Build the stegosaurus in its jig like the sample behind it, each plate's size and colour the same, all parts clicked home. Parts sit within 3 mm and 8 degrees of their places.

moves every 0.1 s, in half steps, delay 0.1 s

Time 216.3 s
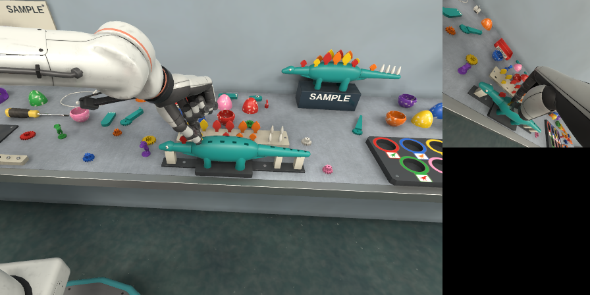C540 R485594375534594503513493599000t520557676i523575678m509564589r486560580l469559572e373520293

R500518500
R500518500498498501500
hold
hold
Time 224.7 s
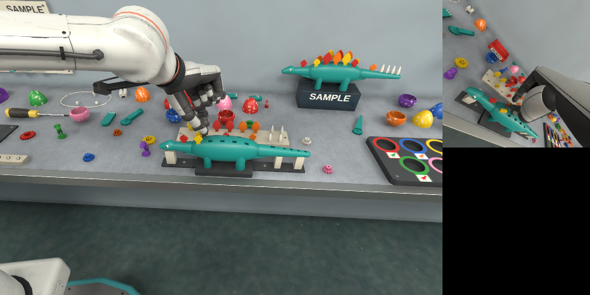C540 R489588383533594503513492599000t521551676i523581677m510564590r486560580l469560572e379520297

R477526581500498497500t501499500i500502501m500500503r500500504l500498505
R476562580m499498510r500498505l501496507
R478582560t500498501i499502501m499499507r499500507l502496506
R486582534502500499500t500499501r499499506l501499506
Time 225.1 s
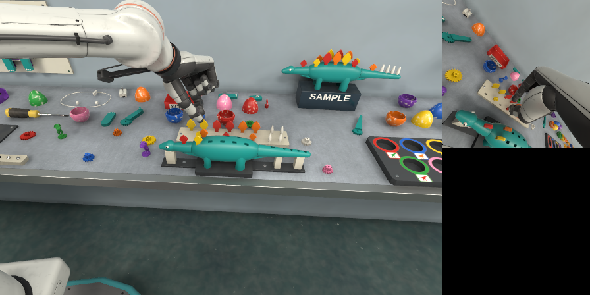C540 R485596399533594502512493599000t521551676i523583678m509562596r486559584l468556577e384520301

R493566513m500498505r499500505l501500505
R497538502m500498506r500500503
Rr500500503l501500502
Rm500501503l501500502
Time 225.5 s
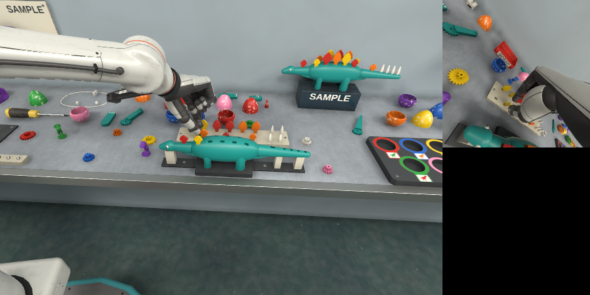C540 R484607402534594503512493599001t521550677i522583678m509560602r486559590l469556583e386521302

Rr500499502
R499502498m500501502
R497514500m500501501r500499501
R497526500t500503500i500496500r500499501
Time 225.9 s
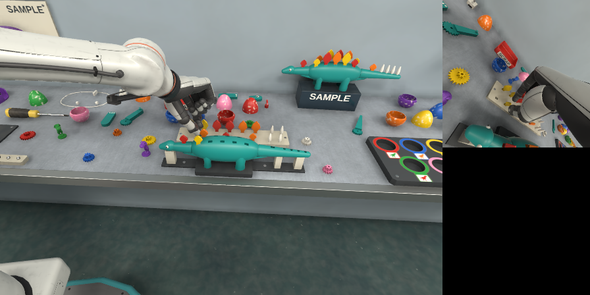C540 R483608402534594503512492599001t521550677i522583678m509561605r486558593l470555585e386521303

R499520498t500506500i501494500
R500508500i501494500
Rt500505500i501493500
R498498501t500501499i500497499
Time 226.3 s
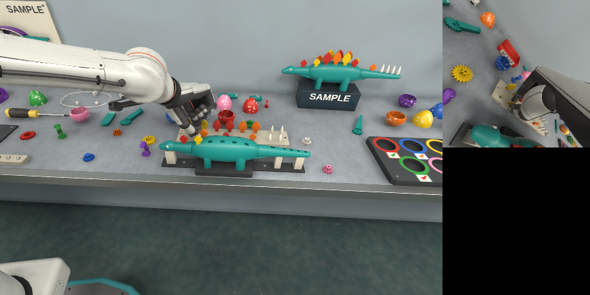C540 R483611402534594503512493599000t521554677i523578679m509562605r486557594l470556585e386521303

Rt502518493i503481492m500500498r500500498l500500498
Rt505536484i507466482m500499495r500500496l501500496
Rt507547476i510455474r500500496
R499496498t506546476m500500495r500500496l501501496
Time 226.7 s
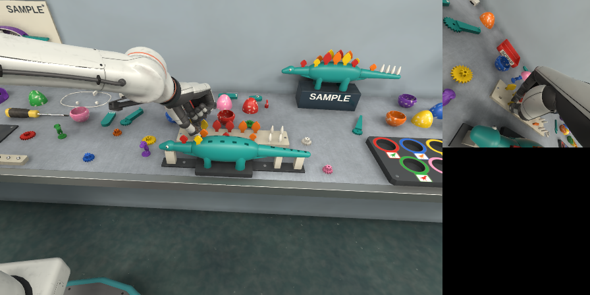C540 R483611402534594503512493599000t521556676i523576678m509561602r486557590l470556582e386521303

R499484498m500500495r500500496l501501496
R500468497r500501496
R508444494t507544477m500500496r500501496l500501497
R521430491m500500496r500501496l500501497
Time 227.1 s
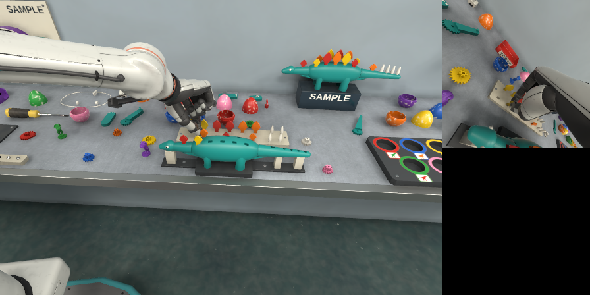C540 R484607402534594503512492599000t521557676i523576678m509561596r486558586l470557578e385521302

R546436481
R569450471m500501496r500501497l500501497
R582460466500502500500
R584460465m500501497r499502498l500501498
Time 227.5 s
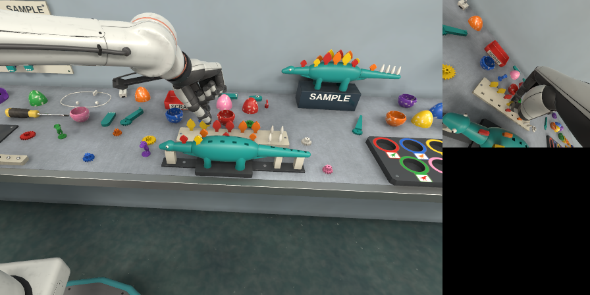C540 R495594397534594503512492599000t521557676i523576678m509562591r486559581l469558574e391521304

R579464461
R575468454m500501499r499502498l500501499
R564478439
R549490429
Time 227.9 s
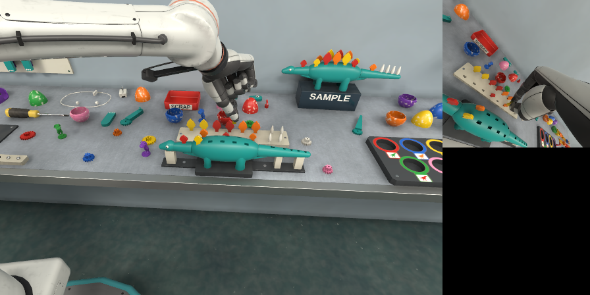C540 R513587388534594503512492599000t521557676i523576678m509563589r485561580l469559572e400523306

R530510444
R515526468
R503522488
hold
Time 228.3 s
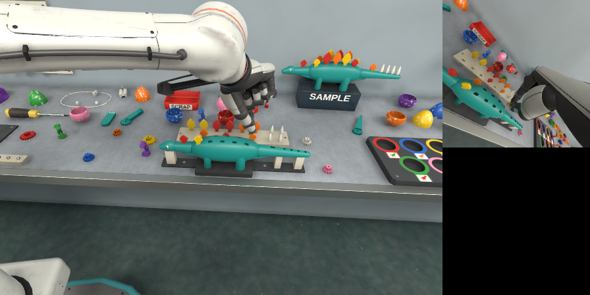C540 R519590377534594504512492599000t521557676i523576678m509564589r485561579l468560572e401524305

hold
hold
R498500501
hold
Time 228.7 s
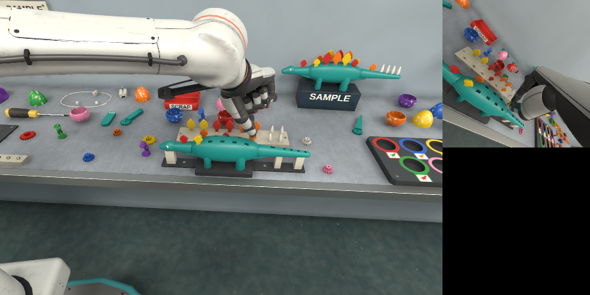C540 R519590377534594503513492599000t521557676i523576678m509564589r485561579l468560572e401524305

R500500503501500502500
R498502501
R500506500
R499506498
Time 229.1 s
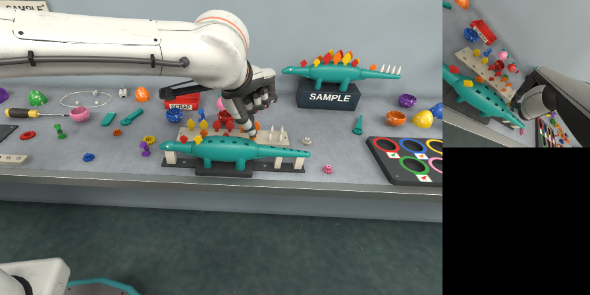C540 R519591378533594504513492599000t521557676i523576678m509564589r485561579l468560572e402524305

R497508500
R497508500
R497508500
R499508498
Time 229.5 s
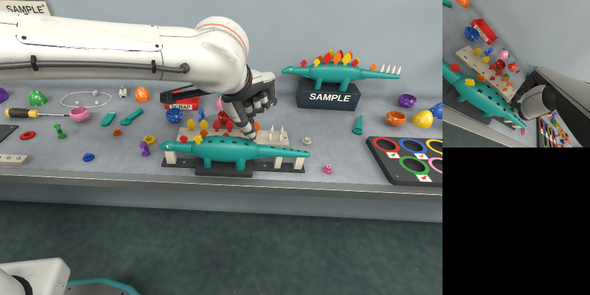C540 R519593378533594504513492599000t521557676i523576678m509564589r485561579l468560572e402524305

R500508500
R498508501
R497510500
R497514500
